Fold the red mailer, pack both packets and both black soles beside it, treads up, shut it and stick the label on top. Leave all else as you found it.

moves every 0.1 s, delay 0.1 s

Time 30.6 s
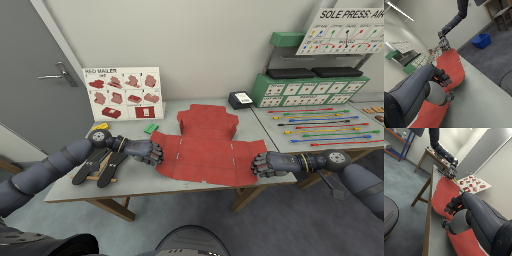C545 R567623300459591508411458519021t515529624i521565625m504566625r488566622l472568609e630586220 L460623314542591498409542503022t515471625i521434625m504435626r488434622l472432609e372587256 E506546

R500501500500500500500 L499501500500500500500
hold
hold
R490501501e500501504 L510501499
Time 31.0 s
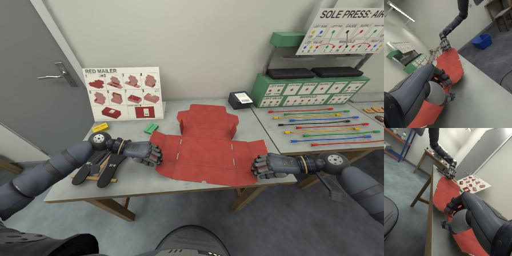C545 R567624300458590509412457519022t515528624i521565625m504566625r488566622l472568609e629587219 L460624314542591498410542503022t515472625i521434625m504435626r488434622l472432609e372588255 E506546

R480500502 L520501498e506507509
R473491504 L525493497
R471481504 L526484497
R468477503 L526480497
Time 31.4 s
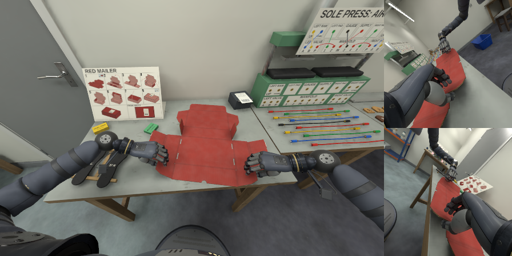C545 R558621302459591508411458519022t515528624i521565625m504566625r488566622l472568609e629589222 L468622313542591498409542503023t515472625i521434625m504435626r488434622l472432609e374590258 E506546

R466480503 L526480497
R464488504 L527485497
R463496505 L530491496
R464506504 L532497496
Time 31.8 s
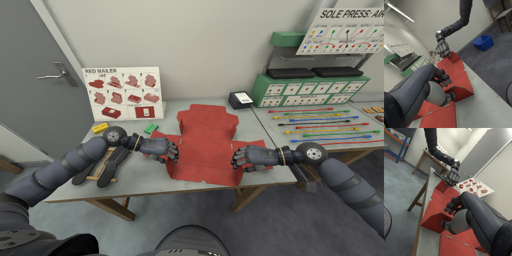C545 R544615303459591508411458519023t515527625i521565625m504566625r488566622l472568609e626592230 L479615312542591498409542503024t515473625i521434625m504435626r488434622l472432609e378593265 E506546

R466515503 L532504496
R471524502 L530511496t500498499
R478528502 L526517497
R488522502t500502499 L522523497
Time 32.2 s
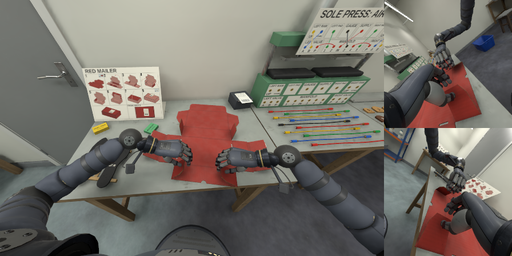C545 R530622305459591508411458519023t515527625i521565625m504566625r488566622l472568609e619601237 L493618310542591498409542504023t515473624i521434625m504435626r488434622l472432609e386599271 E506546

Rt500499499i500502500m500502500r500502500l500502500 L517525498t500498500
R505493499 L510519498
R511480498t500493500i500504500m500504500r500504500l500504500 L502508500t501499500
R516475498t500494501 L491491501
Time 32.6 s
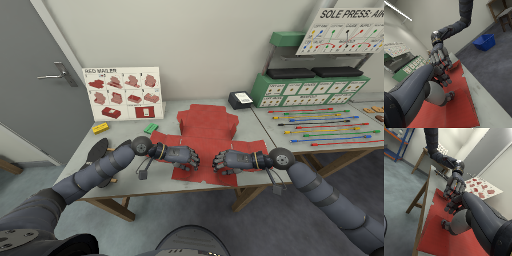C545 R530623305458591509411458519024t515528623i521567625m504567625r488568622l472570609e618604237 L499626309542591498409542503019t515468623i521434625m504435626r488434622l472432609e392605271 E506546

R520478498t500492501i500504500m500504500r500504500l500504500 L482477502t500504501
R523484498t500495501 L474472503t500504501
R524489497i500504500m500504500r500504500l500504500 L468478503
R525495497 L464488504t500501500
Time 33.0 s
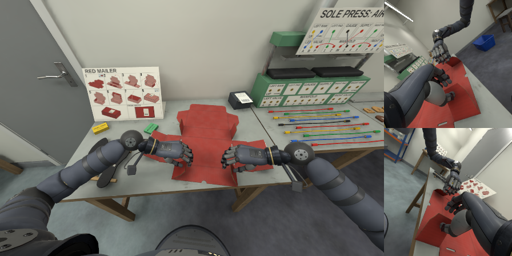C545 R539615304458590509412457519037t515520624i521571625m504572625r488572622l472574609e623597235 L490617310542591499409542503022t515472624i521434625m504435626r488434622l472432609e386600270 E506546

R524496498t500498500i500504500m500504500r500504500l500504500 L465496504501500501500
R515486501499503499500t500498500i500503500r500503500 L478500501505501506500
R504475505498506497500t500497500i500503500m500503500r500503500l500503500 L493501498509501511500
R495479510495512494500t500496500i500503500m500503500r500504500l500503500 L501502497512500513500
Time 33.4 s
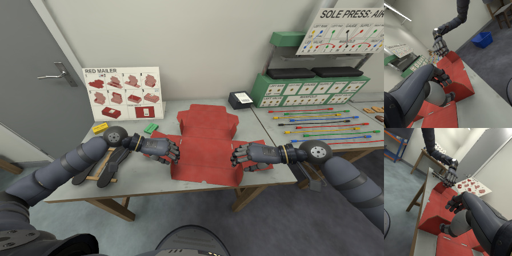C545 R547610304460591509412458522043t515518625i521576625m504576625r488576622l472579609e627591230 L478615311537593503407537506023t515472624i521434625m504435626r488434622l472432609e378592265 E506546

R490490514493518492500i500503500m500503500l500503500 L502502497513500514500
R487496516492522492500t500496500i500504500m500504500r500504500l500504500 L502501497512500514500
R487498517492523492500t500497500 L502501497512500514500
R486500518492523492500t500495500i500505500m500504500r500505500l501504500 L502502496513501513500
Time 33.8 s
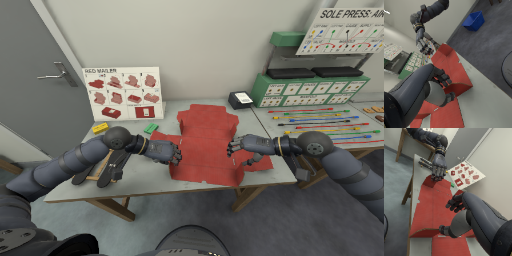C545 R543606310472596508417472549051t515514625i521580625m504580625r488581622l472583609e628588238 L478616311518596521402516511023t515472624i521434625m504435626r488434622l472432609e378590269 E506546

R485502518492523492500r500503500 L502502497512501512500
R484504517493523494500t500495500i500505500m500505500r500505500 L501501498507500508500
R483506517493524496500l500503500
R480509516494525498500t500495500i500505500m500505500r500505500l500505499
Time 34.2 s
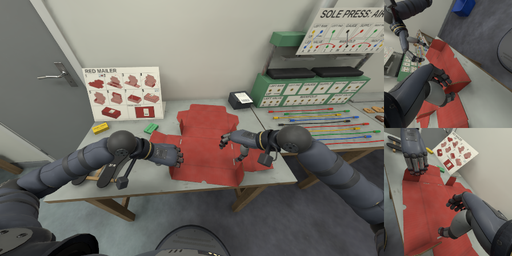C545 R537607317484599504437487576062t515509625i521585625m504585625r488586622l473587609e621592252 L478617310504594534401500512023t515472624i521434625m504435626r488434622l472432609e381591273 E506546

R478512516495525499500m500504500 L500500500
R476516515495525501500t501495500i500505500m500505500r500505500l500504499
R475519514496525503500t501495500i500504500m500504500r500504500l499504498
R474520514496525503500t500495500i500504500m500504500r500505500l499505498
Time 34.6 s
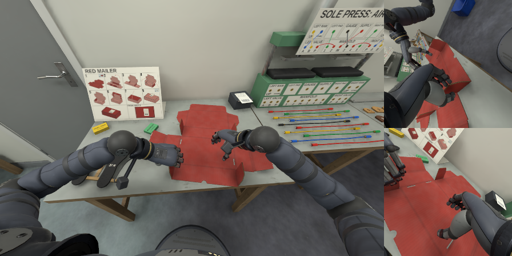C545 R527613324485599501469494595072t515504625i521591625m504591625r488591622l473592608e608601263 L478617310504594534401500512023t515472624i521434625m504435626r488434622l472432609e382591273 E506546

R474520514496525503500t500496500i500504500m500504500r500504500l500504498
R475521513497523503500t500496500i500504500m500504500r500504500
R479522511497520503500t500496500i500504500m500505500r500504500l500503499
R487523506498513502500t500496500i500503500l500503499
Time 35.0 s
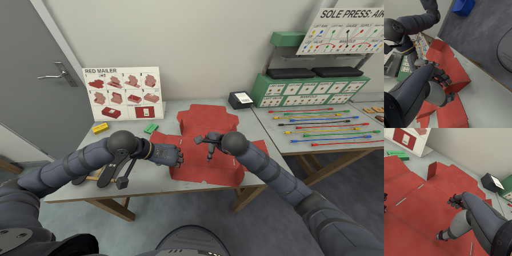C545 R517622330480598502504499600083t515498625i521596626m504596625r488596622l472596606e591610269 L478617310504594534401500513023t515472624i521434625m504435626r488434622l472432609e382591273 E506546

R495524502i500502500m500503500r500503500l500502499
R499522500500501500500
R500516500
R500514499m500501501
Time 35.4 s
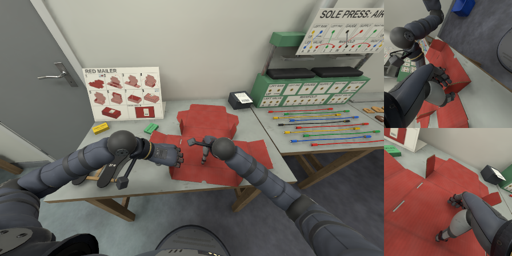C545 R514629332479598504512499599089t515494625i521599625m504599624r488599622l473597606e585614268 L478617310504594534401500513023t515472624i521434625m504435626r488434622l472432609e381591274 E506546

L500501502500500500500
Rr499500500
hold
Rt500501500m499501502
Rr499501500
L500501503
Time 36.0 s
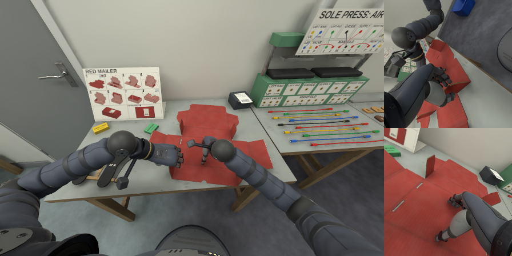C545 R514629332480598506513497599090t515494624i521599625m504599624r488599622l473596606e586615268 L479617311504594534401500513023t515472624i521434625m504435626r488434622l472432609e382591274 E506546

R501513500m499502502 L500501504
hold
Rt500502500
Rm499503503
Rt500503500
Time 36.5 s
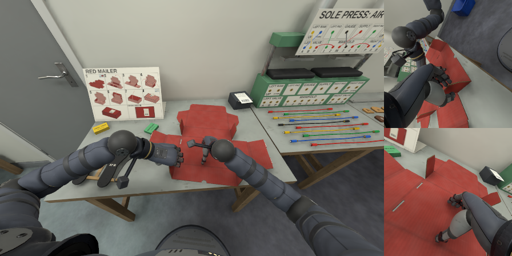C545 R514629333480598506513496599090t515493624i521599625m504598624r487600622l473596606e586615268 L478617311504594534401500513023t515472624i521434625m504435626r488434622l472432609e382591274 E506546

Lt500498500m500501500r500501500l500502500
Rt500502501 Lt500492498i500503499m500503499
Rm499504502 L501502501t500499500i500499500m500501500r500503500l500503500
Rt500502501 Lt500493498i500504499m500503499
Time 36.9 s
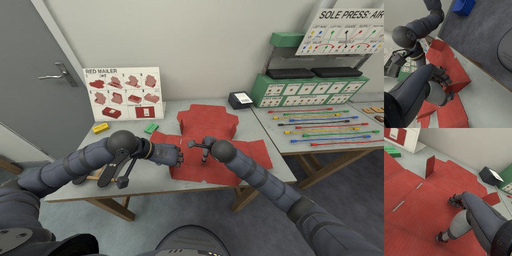C545 R514629333480598507513496599089t515494624i521599625m504598626r487600622l473596606e586615268 L478617311504594534401500513017t515468623i521435625m504436625r488435622l472433609e382591274 E506546

L501502501t500501501i500501501m500503500r500503500l500503500
L500501501t500499501i500502501m500505500r500505500l500505500
Rm499505501 Li500502501r500505500l500505500
Lt500497500i500505500m500504500r500505500l500505500
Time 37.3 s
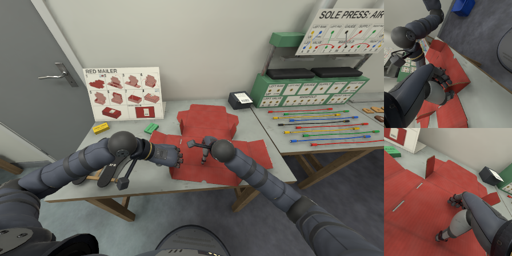C545 R514629333480598507513496599089t515495625i521599625m504598626r487600622l473597606e586615268 L479617310504594534401500513013t515467624i521437626m504440625r488440622l472438609e382592274 E506546

Rt500501500m498505501 L500501503t500496500i500506500m500505500r500505500l500505500
Lt500496500i500506500m500505500r500505500l500505500
Rm498505501 Lt500496500i500506500m500505500r500505500l500505500
Lt500496500i500506500m500504500r500504500
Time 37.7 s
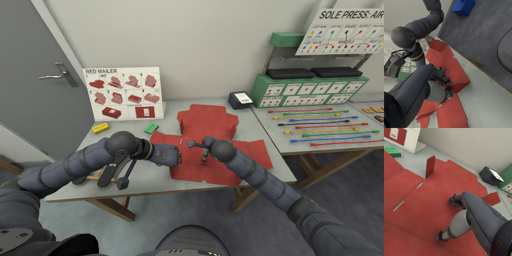C545 R514629333480598506513496599089t515495624i521599625m504599625r487600622l473597606e586615268 L479617311504594534401500513003t515463624i521443626m504446625r488446622l472444609e382592274 E506546

Rm499506501 Lt500499500m500501500r500504500l501504500
Lt501488496i500506497m500502498
Lt502478491i499510495m500505497r500503498
Rt500499500 Lt503472486i499512493m500506496r501505498
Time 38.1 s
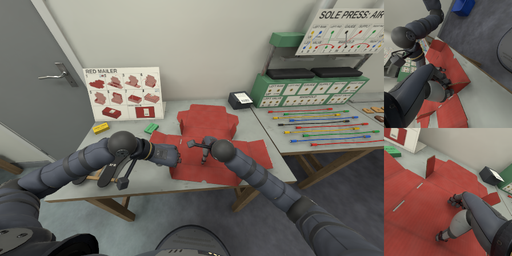C545 R514629332480598506513496599089t515495624i521599625m504599625r487600622l473597606e586615268 L479617311504594534401500513000t516462624i521448625m504448625r487449622l473449609e382592274 E506546

Rt500499500 L502498508496500501500t503474488i499512494
L504493519488500501500t503474488i499513494m501508497r501505498l500502500
L505492528483500502500r501506497
Rm499506501 L505494533481499502500
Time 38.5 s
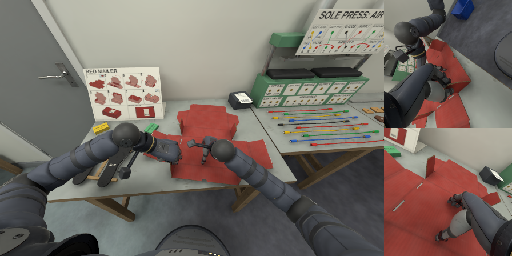C545 R514629333480598506513496599090t515495625i521599625m504600625r487600622l473597606e586615268 L479616314503597524401500513000t516460624i521448625m504448625r487448623l473450609e385592278 E506546

L505498534481499502500m500508496
Rt499502500i500498500m500497501 L505504534481499502500
Rt499508501i500495501m500494501r500495500l500499500 L504511534482499502500
Rt499513501i500493501m500491501r500499500l499503499 L504520533482499502500
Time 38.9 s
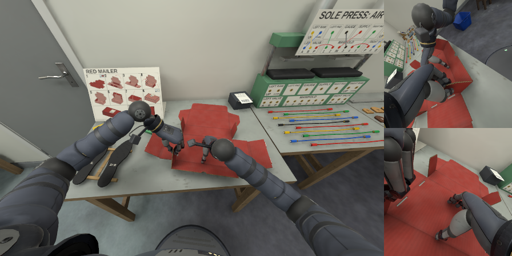C545 R514629333479598505513497599090t516498625i521597626m504608625r487601621l473597606e586615268 L481615326500600496401500513000t516461624i521449624m504448625r487447623l473451609e396592291 E506546

Rt499514501i500494501 L503527530481499503500t502474488i499511496r501508496
Rt499512501 L502532525481500503500
Rt499509501i499500500l500502499 L502531516485500502500i498513494r501506497
R500513500t499506501i500502500m499492501 L501521507
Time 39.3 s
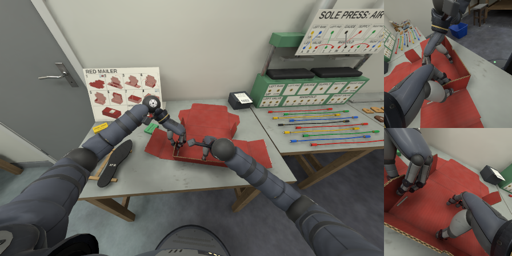C545 R514629333479598504513498599084t517500625i521591627m505607624r487601621l472599605e585615268 L482622336497595469401501513000t515461624i522449625m504448625r487448622l473451609e408592300 E506546

Rt499503500i500504499
Rt499501500i500504499m499494501
Rt499500500
Rt499499500i500502500
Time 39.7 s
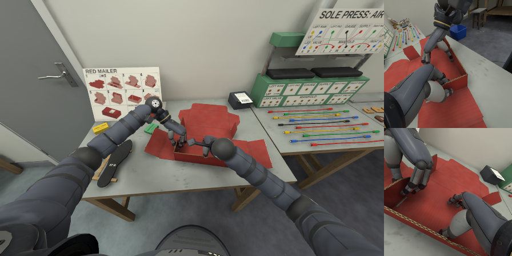C545 R514629333480598504513498599086t516500625i521595626m505606624r487599621l472598605e585614268 L483624337496594466401501513000t514461624i519449624m504448625r487448623l473451609e411593301 E506546

R499504500498500500500
R497483504497501498500t499498500i500502500
R495460508498501497500t499494499i500503500m500495501r500502500l500502499e485482531 Lt505473488
R492444508499501496500t499494499i500504499m500499500e480474539
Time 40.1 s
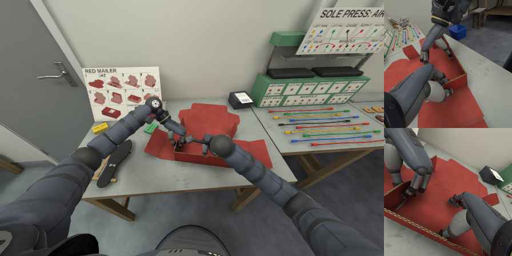C545 R513624333482598503514500599086t516498625i521597626m504601625r487600621l472598605e583613270 L482624336496594466401501513000t514461624i519449624m504448625r487448622l473451609e411593300 E506546

R489450500498501496500i500502500e479474535
R483470485496501498500i500501500e485477526
R479488474495501500500t500499500i500501500m500501500e491482518
R478499469495500500500e494485514
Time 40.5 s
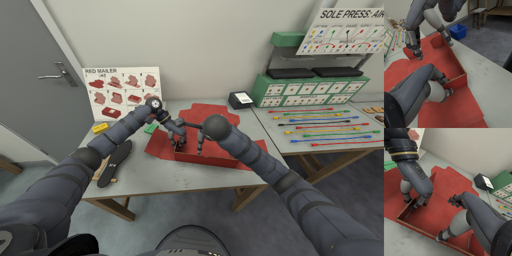C545 R508608330486599499516503599093t515493624i521601626m504601625r487601621l472600605e576603284 L483625336496594466401501513000t514460624i519449625m504448625r487448622l473451609e411593300 E506546

R481510473495500500500e499488510 Lr501505498
R488527484e506499499
R495540493498500501500e510512488
R499545497
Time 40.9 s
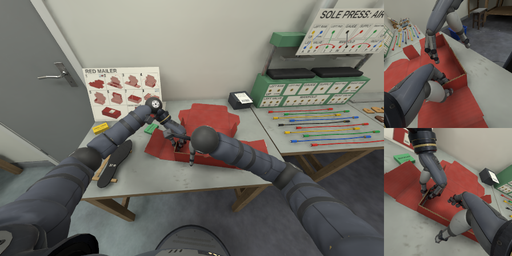C545 R501615321485599494516508598094t515492624i521601625m504601625r487601621l472600605e576599288 L483625336496594466401501513000t514460624i519449625m504448625r487448623l473451609e411593300 E506546

R501540500 L500506498500500501500
R500530500
R500519501t500502500i500499500m500499500r500498500l500499501
R500512501t500509502i500494501m500497501
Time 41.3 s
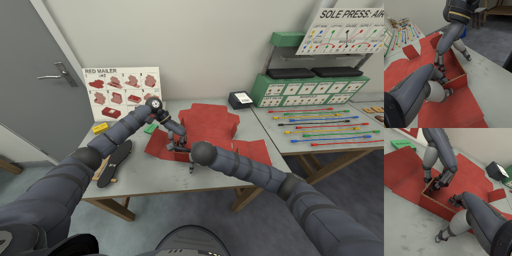C545 R501628321485599495516507598093t515493624i521601625m504601624r487601621l472600605e579605282 L482625336496594466401500513000t514460624i519449624m504448625r487448623l473451609e411593300 E506546

R500511502t501519503i500489502m500494502r500495500l500497501
R501510503t501529501i500484502m500491502l500498501
R501510502t501524500r500495500l500497502
R500510502t501521497i500489500m500492502
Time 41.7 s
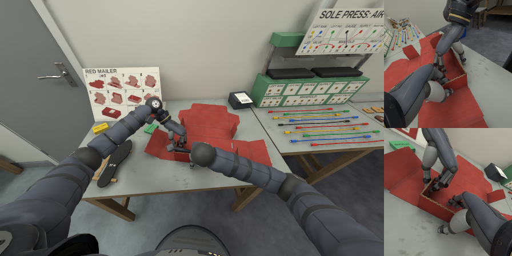C545 R501629323485599497516505599060t516517627i521588627m504595623r487596621l472597606e579606282 L482625337496594466401500513000t514460624i519449624m504448625r487448623l473451609e411593300 E506546

R500510501t499483498i500499498m500492502r500486500l500492503
R500510501t499478498i500504497m500495502r500496500l500497501
R500510501t499482498i500503497m500492502r500497500l500498501 Lt506474488
R500510501t500495499i500502500m500493503
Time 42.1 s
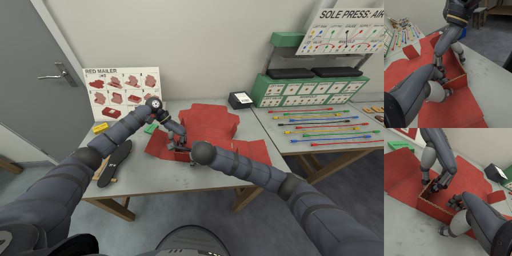C545 R501629324485599497516505599066t515508625i521587625m504590623r487587621l473589609e579605282 L482625337496594466401500513000t514460624i519449624m504448625r487448623l473451609e411593300 E506546

R500510501i500498501m500498502r500498500l499499500
R500510501t500506501i500495501m500498502
R500510501t501514500i500491500m500498502r500496500l500496500
R500510501t501524497i500487499m500495501
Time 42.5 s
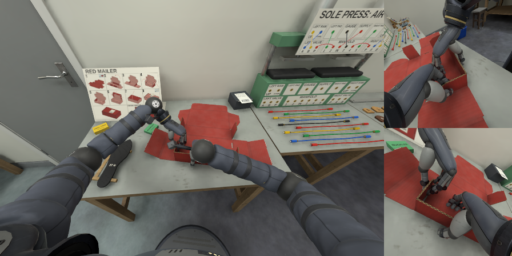C545 R501629325485599497516505599061t515509625i521584626m504585623r487586621l472587609e579605282 L482625337496594466401500513000t514461624i519449624m504448625r487448623l473451609e411593300 E506546

R500510501t502532493i500482498m500491501 Lt504483494i501508497m500505498r500503499
Rt499494500i500504500m500498502r500498501 Lt501497499i500501499m500501499r500501500
Rt499491500m500497503 Lt500501500i500499500m500499500r500499500l500499500
Rt499491500r500497501 Lt500502500i499498500m500497500r500497500l500497500
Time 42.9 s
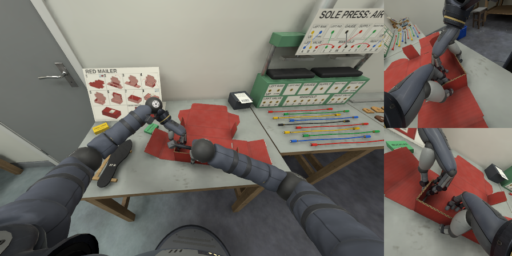C545 R502629326486599497516505599048t515516624i521575625m504583623r487584621l473585609e579605282 L482625337496594467401500513000t514462624i519448624m503447625r486447623l473451609e411593301 E506546

Rt500494500 Lt500503500i499496500m500496500r500496500l500496500
Rt500497500m500500503 Lt500506500i500493500m500492500r501493499l500493500
Rt500499500 Lt501512500i501487501m500488500r501488499l499485500
Rr500499500l500499500 Lt501509500m500490500r501491499l500484500
